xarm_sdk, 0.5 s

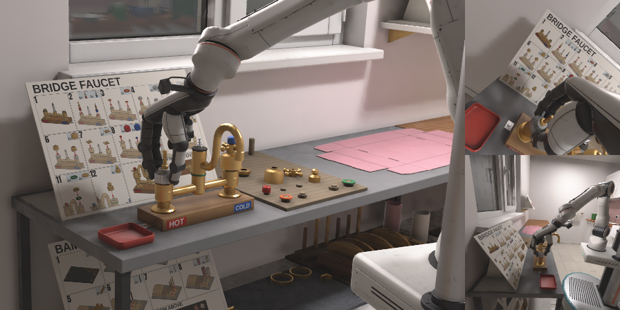R 512 433 110, 0 -1 -100, 95 30 -1, 29, tips 21 38 176, 34 90 178, 8 88 177, -14 61 79, -31 60 72. Base. Camera -928 921 559, 88 -39 -26, -39 -92 4
arm.set_servo_cartesian([511.8, 433.1, 110.0, -179.7, 0.3, 107.7])
arm.set_gripper_position(183)
arm.move_thumb(20.5, 38.4, 176.4)
arm.move_index(34.3, 90.0, 178.0)
arm.move_middle(8.2, 87.9, 177.5)
arm.move_ring(-14.2, 60.7, 79.4)
arm.move_little(-31.4, 59.6, 72.0)
base.move(0.0, 0.0, 0.0)

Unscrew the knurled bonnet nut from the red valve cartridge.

arm.set_servo_cartesian([511.2, 433.3, 111.1, -179.8, -0.5, 130.7])
arm.set_gripper_position(91)
arm.move_thumb(22.8, 57.2, 171.6)
arm.move_index(32.3, 79.6, 175.1)
arm.move_middle(8.5, 79.8, 174.4)
arm.move_ring(-14.4, 60.8, 79.4)
arm.move_little(-30.9, 59.6, 71.9)
base.move(-0.3, 0.0, 0.0)
